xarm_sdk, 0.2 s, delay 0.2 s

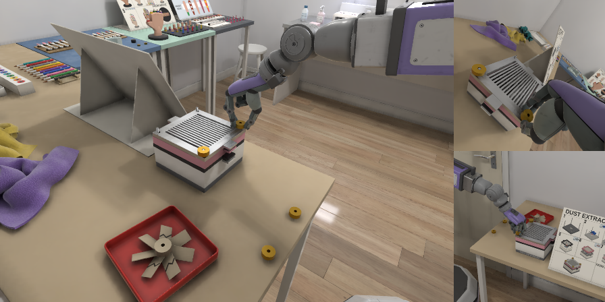R 658 -12 879, -1 1 -100, 100 5 -1, 17, tips 12 30 121, 24 60 122, 6 63 123, -8 29 64, -17 31 56. Base. Camera 391 517 1216, 40 -71 -58, -85 -52 5
arm.set_servo_cartesian([658.0, -12.3, 879.4, -179.3, -0.5, 92.9])
arm.set_gripper_position(152)
arm.move_thumb(12.4, 29.6, 121.3)
arm.move_index(23.7, 59.9, 122.3)
arm.move_middle(5.8, 62.7, 122.7)
arm.move_ring(-7.8, 29.0, 64.1)
arm.move_little(-16.9, 30.9, 56.3)
base.move(0.0, 0.0, 0.0)

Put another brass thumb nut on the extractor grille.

arm.set_servo_cartesian([658.8, -12.4, 878.8, -179.8, 0.0, 47.8])
arm.set_gripper_position(19)
arm.move_thumb(16.3, 48.7, 114.5)
arm.move_index(22.4, 53.1, 120.4)
arm.move_middle(5.1, 49.4, 117.6)
arm.move_ring(-8.1, 28.8, 63.5)
arm.move_little(-16.7, 30.9, 57.7)
base.move(-0.1, -0.1, 0.0)
